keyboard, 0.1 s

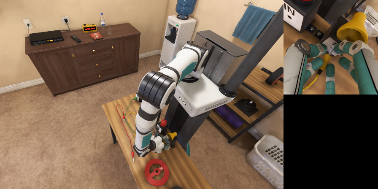R 206 868 377, 64 64 42, 36 24 -90, 31, tips 0 -24 147, 22 -7 147, 14 19 147, -14 18 146, -23 -6 146. Base. Camera 931, 5 73 68, 100 -6 0

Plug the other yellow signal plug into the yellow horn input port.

> z5 thumb 0 -4 0 index 4 -1 0 middle 2 3 0 ring -2 4 0 little -3 -2 0
